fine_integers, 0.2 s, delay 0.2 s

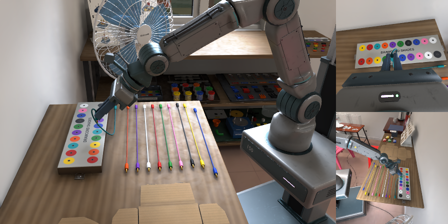R 704 -131 90, 65 -24 -72, -35 -94 -1, 9. Camera 869 646 545, -38 -78 -50, -90 43 2
70437,-13148,8978,27589,-5130,11154,871

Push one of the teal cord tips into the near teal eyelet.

70392,-13494,6974,27482,-4802,11330,0
